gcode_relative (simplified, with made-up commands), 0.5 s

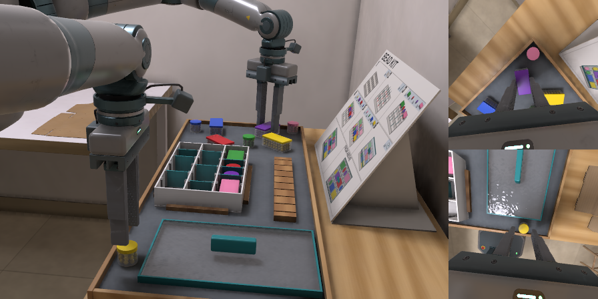R 431 -184 858, 0 0 -100, 5 -100 0, 45. L 601 463 831, 0 0 -100, 85 -53 0, 35. Camera 658 -803 1228, -13 93 -35, 99 15 4

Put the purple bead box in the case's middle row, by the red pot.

T2 G91 G1 X-7.7 Y-20.5 Z47.8 A-0.1 B0.1 C2.0 S24.8
